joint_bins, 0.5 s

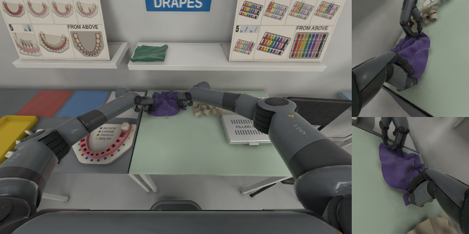R joints 67 29 -84 58 89 -30 -11, 697 -41 795, 1 0 -100, 65 76 1, 0, tips 17 40 122, 24 56 124, 6 55 123, -14 43 56. L joints 43 43 -54 77 72 -42 -16, 658 161 795, 0 -2 -100, -68 73 -2, 10, tips 18 -36 122, 25 -62 124, 6 -62 124, -13 -41 60. Torso joints 674. Base. Head 0 52. Camera 123 0 1422, 62 0 -79, 0 -100 0

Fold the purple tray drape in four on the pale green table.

128 128 128 129 128 128 128 0 128 128 128 128 128 128 128 128 128 128 128 128 127 129 129 129 128 129 127 0 129 121 126 128 132 127 128 131 127 128 127 126 128 128 128 128 128 128
